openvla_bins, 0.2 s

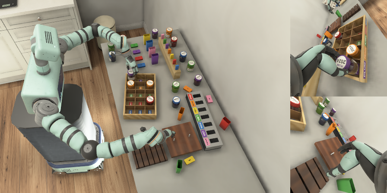R 104 226 1270, 0 56 83, 82 -47 33, 72, tips 12 -3 105, 18 81 105, 3 82 105. L -87 -161 1556, -2 58 81, -71 -58 40, 39, tips 13 -12 105, 18 -64 105, 3 -62 105. Base. Camera 2158, 0 -57 -82

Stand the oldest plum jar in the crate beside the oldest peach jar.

128 128 128 128 128 128 228 128 128 128 128 128 128 128 128 128 128 139 144 128 128 128 76 128 128 128 128 128 128 128 128 128 128 128 128
